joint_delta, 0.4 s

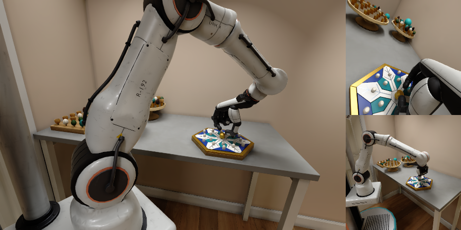R joints 16 20 97 20 82 -132, 603 0 59, 2 5 -100, 27 96 5, 11, tips 24 43 155, 25 89 157, 9 62 105, -14 57 94, -30 55 84. Torso joints 360. Base. Camera -46 -300 361, 68 66 -32, 70 -71 3

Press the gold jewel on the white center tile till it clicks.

R499503492493512505491t500505500i501490500m500500500r500500500l500500500 B500500500
